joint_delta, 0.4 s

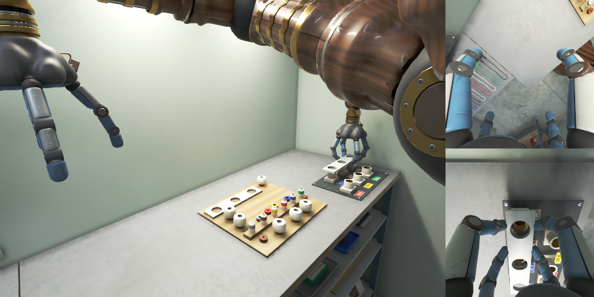R joints 88 88 -103 88 88 -77 -135, 542 -729 70, 0 0 -100, -71 70 0, 75, tips 0 -47 178, 49 2 178, 3 47 178, -47 -2 178. L joints -31 108 78 108 -111 -95 10, 578 453 391, 0 0 -100, 0 -100 0, 195, tips 0 110 179, 110 0 179, 0 -110 179, -110 0 179. Torso joints 318. Base. Camera 95 468 501, 74 -61 -30, -65 -76 -5

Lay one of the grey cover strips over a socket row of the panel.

R497490495492492505492485t501513496i479486493m486481493r519513493 B500500500
